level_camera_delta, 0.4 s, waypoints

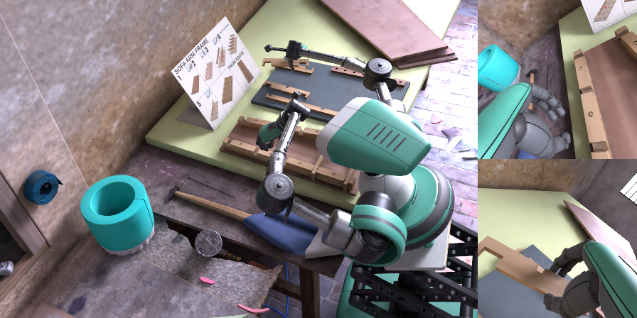R 72 1296 1826, -5 96 27, 23 -25 94, 31, tips 15 24 124, 24 70 126, 6 70 125, -10 42 56, -22 42 51. L -34 1276 1296, 3 100 4, 98 -3 -21, 25, tips 15 -27 124, 23 -66 125, 6 -67 125, -10 -40 66, -21 -39 60. Base. Camera 1445, -9 71 70, 99 12 0

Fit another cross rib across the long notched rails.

R408487376529463495486t502516496i499491498m501493498r500500501l500500501 L457472475497512490501t500500500i500500500m500501500r500500500l500500500 B500500500
